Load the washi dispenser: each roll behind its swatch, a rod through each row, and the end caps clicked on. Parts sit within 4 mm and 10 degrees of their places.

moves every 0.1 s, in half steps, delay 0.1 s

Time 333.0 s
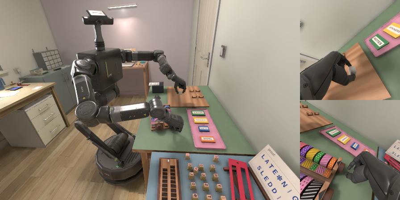C528 R528625399498597526600500507001t515535624i516559625m507544575r490540566l478539559e427579376 L551608485504600505400504503013t515472624i515432625m507455563r490457556l478459551e515552563

L458496493461496501500
L458496493462496500500
L455496493461496501500
L454496491461498501500
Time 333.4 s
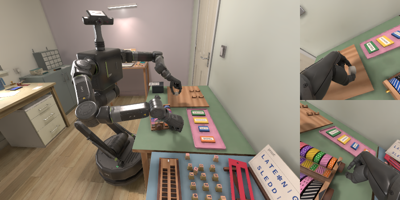C528 R528625399498597526600500507001t515535624i516559625m507544575r490540566l478539559e427579376 L543608483504597478400504499013t515472624i515432625m507455563r490457556l478459551e512556572

L456498490461498501500
L456500490461496501500
L454506491462496500500e477532531
L453512489462496500500e476536529
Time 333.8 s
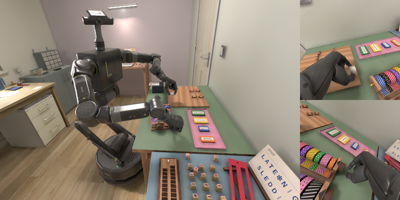C528 R528625399498597526600500507001t515535624i516559625m507544575r490540566l478539559e427579376 L534607479504588452400503496013t515472624i515432625m507455563r490457556l478459551e508562581

L453528489462498500500e473548524
L458546489463498502500e468562520
R498496504 L466562491472498501500e468562513
R499496510 L478568495483498499500e472552504
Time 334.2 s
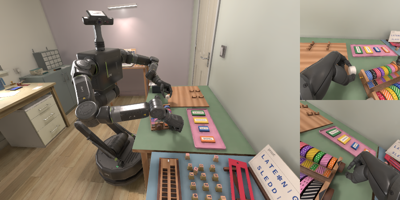C528 R528625399498597526600500507001t515535624i516559625m507544575r490540566l478539559e427579376 L525612476505572431400501493013t515472624i515432625m507455563r490457556l478459551e503572586

R498498515 L489560490
R497500518 L497540481497500499500
R497498514 L500520481
L500506488
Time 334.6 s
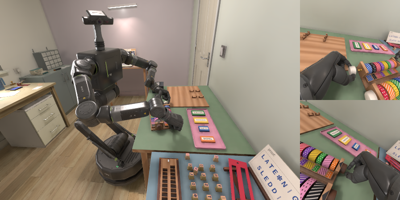C528 R528625401498597526600500507001t515535624i516559625m507544575r490540566l478539559e427579376 L523624473506567426400500492013t515472624i515432625m507455563r490457556l478459551e499581584

L499500498
hold
hold
hold
R499498506 L498496497498498501500
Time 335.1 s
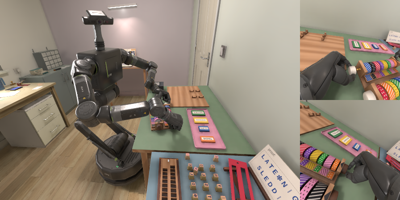C528 R527625402498597526600500507001t515535624i516559625m507544575r490540566l478539559e427579376 L523625472506567426400500492013t515472624i515432625m507455563r490457556l478459551e499582583

R500496507 L497496492496496500500
L498496489
R499496506i500499500 L501498490
L502498492
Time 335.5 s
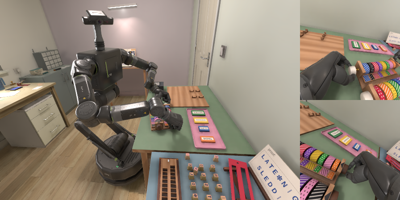C528 R527625402498597526600500507001t514535624i516559625m507544575r490540566l478539559e427579376 L522625470507565425400500491013t515472624i515432625m507455563r490457556l478459551e499583582

Rt501500500 L500498493t502488497
hold
R499498506
Rt502500500 L498498501
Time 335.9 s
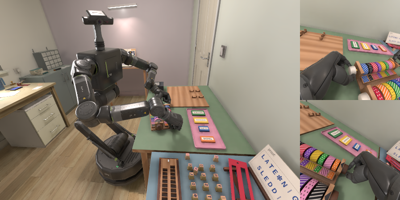C528 R527624402498597526600500507001t514535624i516558626m507544575r490540566l478539559e427579376 L523625469507565425400500491013t516472624i515432625m507455563r490457556l478459551e499584580

hold
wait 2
L498498497
L499496491
hold
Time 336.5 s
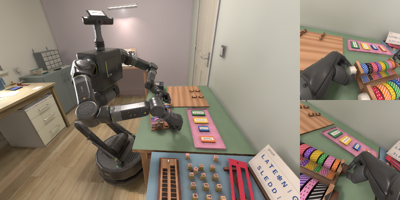C528 R528625402498597526600500507001t515535624i516558626m507544575r490540566l478539559e427579376 L523625468507565425400500491013t516472624i515432625m507455563r490457556l478459551e500584579

Rt502501501
hold
hold
hold
